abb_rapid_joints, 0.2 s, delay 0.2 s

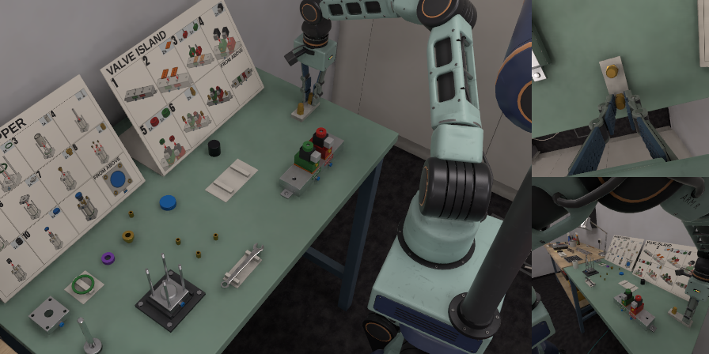R joints 71 63 52 77 -51 64 -94, 475 -401 36, 0 -1 -100, 99 -14 0, 17. Torso joints 430. Base. Camera 8 765 1115, 31 -59 -75, -89 -46 0
MoveAbsJ [70.6,63.0,51.6,76.8,-51.2,64.1,-94.3], vmax, fine, tool0;
g_MoveTo 17.4;
Set_torso [430.2];
Set_base [0.0,0.0,0.0];

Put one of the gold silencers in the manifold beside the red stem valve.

MoveAbsJ [70.8,62.4,51.8,76.9,-50.8,64.6,-94.4], vmax, fine, tool0;
g_MoveTo 9.6;
Set_base [-0.1,0.0,0.0];
